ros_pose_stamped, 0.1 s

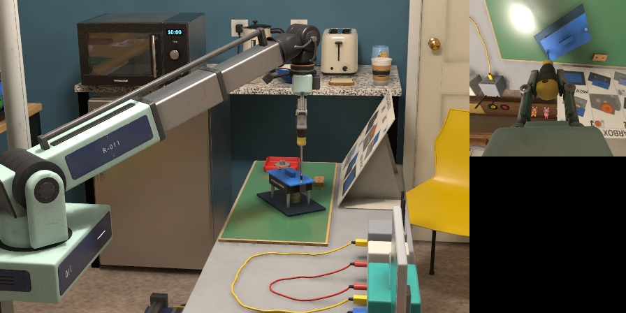R 577 577 265, -1 -1 -100, -12 99 -1, 32. Base. Camera 763 -1479 779, -17 94 -28, 98 17 -2
pose: {position: {x: 0.5774, y: 0.5775, z: 0.2649}, orientation: {x: 0.058, y: -0.998, z: 0.005, w: 0.004}}
gripper: {position: 0.0324}
base: {forward: 0.0000, left: 0.0000, turn_left: 0.000}

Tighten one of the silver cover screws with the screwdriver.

pose: {position: {x: 0.5777, y: 0.5772, z: 0.2619}, orientation: {x: -0.262, y: -0.965, z: 0.002, w: 0.004}}
gripper: {position: 0.0000}
